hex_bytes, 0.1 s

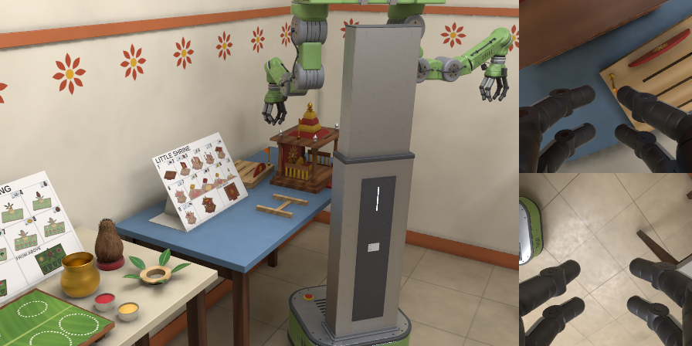R 1026 502 2350, -1 100 -1, 93 1 36, 40, tips 18 -28 147, 18 28 147, -18 27 147, -18 -27 147. L 71 643 2473, 1 100 -3, -83 -1 -56, 17, tips 19 16 147, 18 -16 147, -18 -16 146, -18 16 146. Base. Camera 895, 0 34 94, 100 0 0

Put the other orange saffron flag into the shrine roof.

7DE7D77E37F7808800AED8008008008008008008008008008008008008168287F580A7FB800DEA8008008008008008008008008008008008007F680A801
